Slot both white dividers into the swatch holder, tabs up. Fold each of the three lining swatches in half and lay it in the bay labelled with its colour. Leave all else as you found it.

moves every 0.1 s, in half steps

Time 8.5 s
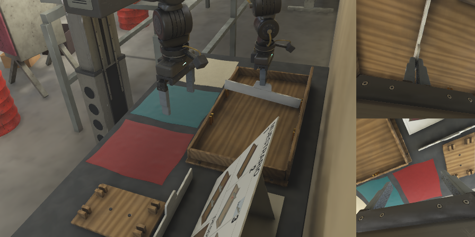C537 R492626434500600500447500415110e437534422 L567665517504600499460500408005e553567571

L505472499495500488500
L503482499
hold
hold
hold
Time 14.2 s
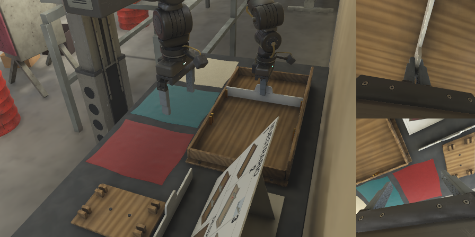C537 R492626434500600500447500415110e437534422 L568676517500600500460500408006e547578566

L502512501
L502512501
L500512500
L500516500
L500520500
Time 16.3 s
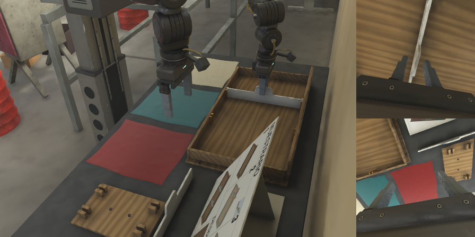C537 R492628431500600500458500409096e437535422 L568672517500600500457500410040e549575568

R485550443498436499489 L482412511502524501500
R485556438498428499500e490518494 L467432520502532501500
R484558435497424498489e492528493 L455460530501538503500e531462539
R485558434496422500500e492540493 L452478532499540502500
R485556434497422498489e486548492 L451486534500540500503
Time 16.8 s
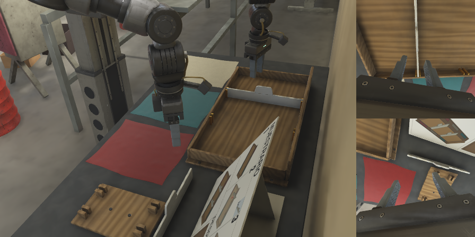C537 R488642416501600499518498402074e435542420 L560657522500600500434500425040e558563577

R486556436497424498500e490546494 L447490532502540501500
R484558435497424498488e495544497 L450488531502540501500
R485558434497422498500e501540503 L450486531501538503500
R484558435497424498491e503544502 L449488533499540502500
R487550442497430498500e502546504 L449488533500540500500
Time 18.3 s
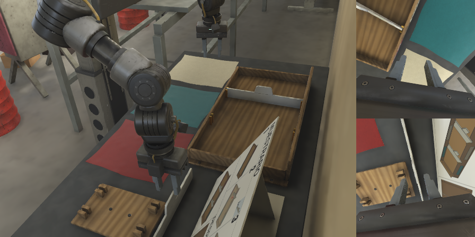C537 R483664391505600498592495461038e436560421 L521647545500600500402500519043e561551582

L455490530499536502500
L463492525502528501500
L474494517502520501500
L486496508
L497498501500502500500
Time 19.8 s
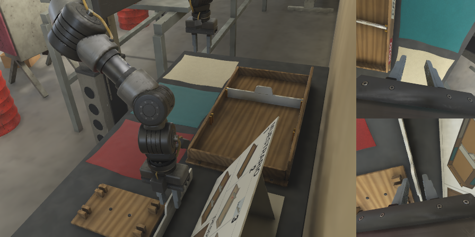C537 R483676391505600499592495461031e440570424 L513645550500600500408500539043e560551579

R500526500
hold
R500500500
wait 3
R500500500499500502469
hold
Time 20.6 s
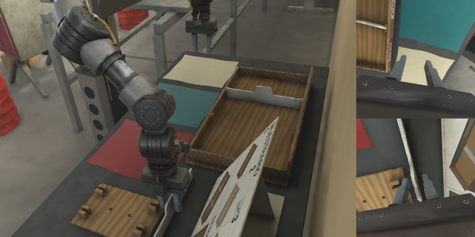C537 R483680391505600498592495461031e442573425 L513645550500600500408500539043e560551579

hold
hold
hold
hold
R500496500
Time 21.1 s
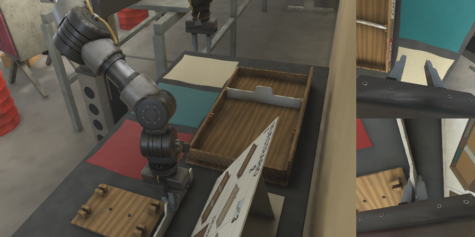C537 R483680391504600498592496461006e442573425 L513645550500600500408500539043e560551579

R500476500
R500452504498498499500
R499426518498492499500
R498414540500486500500
R498432568502476501500
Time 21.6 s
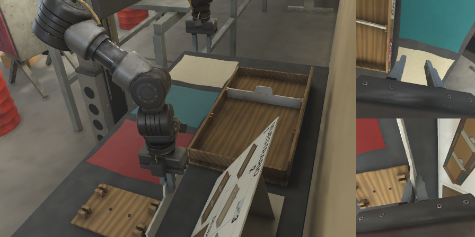C537 R483667394505600497594495466006e435562421 L513645550500600500408499539043e560551579

R497466593501466503500
R502490605501460503500
R507496603501460503500e502482501
R515498599501462503500e522486506
R521498595499462502500
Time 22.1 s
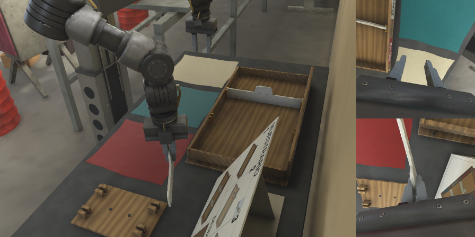C537 R485662421503600498600497500006e433555420 L513645550500600500408500539043e560550579

R525498593499460502500
R530498589502460501500
R538498582502462501500
R544500581501460503500
R552498578499460502500e573496533
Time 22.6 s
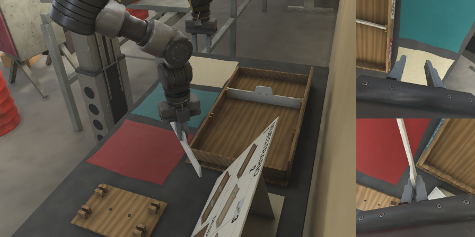C537 R493662442502600499594498535006e445555424 L513645550500600500408500539043e560551579

R557498574499462502500e573492537
R563496571499462502500
R568498567499460502500
R572498563500462500500
R579500559500462500500
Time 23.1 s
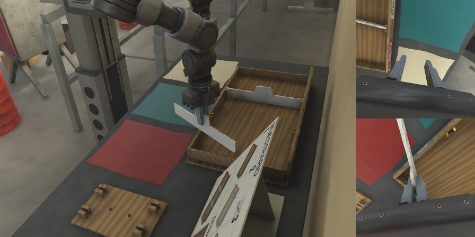C537 R510662459502600499577499564006e464555436 L513645550500600500408500539043e560551579

R585498556500462500500
R591498555499460502500
R597496551499460502500
R599500548500460500500
R601508537500464500500
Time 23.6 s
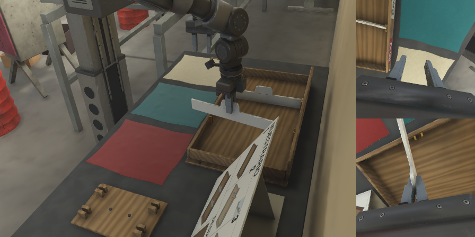C537 R534662472500600500551500586006e483557455 L513645550500600500408500539043e560551579

R597518528500470500500
R577526514500480500500e545554598
R552528502498490499500e523558576
R524520495
hold
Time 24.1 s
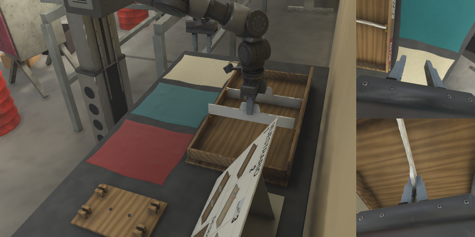C537 R548668475500600499539501592006e493568477 L514645550500600500408500539043e560551579

hold
hold
hold
R503500499
R505502496
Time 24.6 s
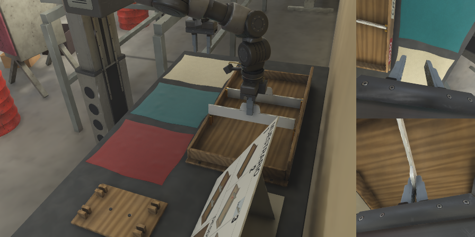C537 R548668474500600499540501592006e493568477 L513645550500600500408500539043e560551579

R507504492503500499500
R506508494
R504510498
R500512500
R500510500
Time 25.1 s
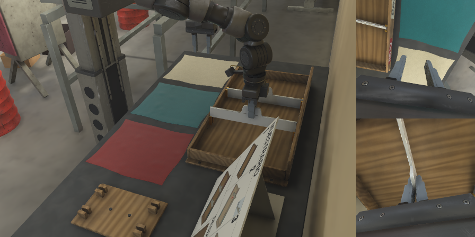C537 R549670473500600501540499592006e493571480 L513645550500600500408500539043e560551579

R500512500
R498512499
R499512497
R501512498
R501512498
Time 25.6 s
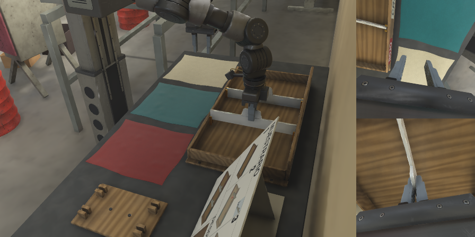C537 R549673473500600501540499592006e493574482 L513645550500600500408500539043e560551579

R498512499
R498512499
R498512499
R499512497
R499512497
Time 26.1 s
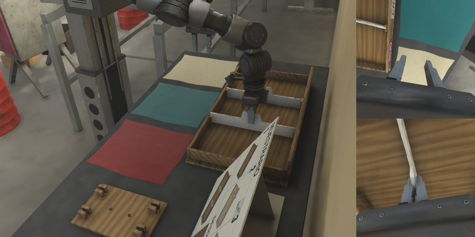C537 R549676473500600501540499592006e493578485 L513645550500600500408500539043e560551579

R499514497
R499512497
R499512497
R497512498
R497518498
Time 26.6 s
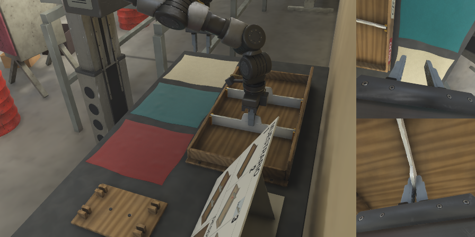C537 R550678473501600501540499592006e493581488 L513645551500600500408500539043e560551579

R501500498500500500500
R498500499
hold
R498502499
hold
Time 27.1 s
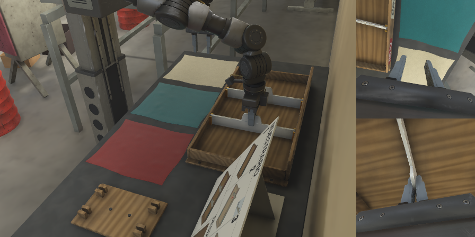C537 R550678473501600501540499592006e493580487 L513645550500600500408500539043e560551579

hold
R498502499499500502518
hold
hold
hold
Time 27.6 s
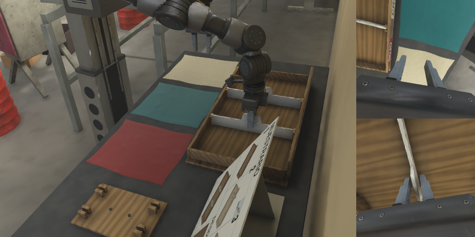C537 R549678473500600500540500592024e493581488 L513645550500600500408500539043e560551579

R498498499500500500508
R497484501500502500500 L494502494
R498462499499504502511 L488506484497500501500
R494436499497508501500 L477510468494500503500
R487412495495514501500 L467516453491500504500
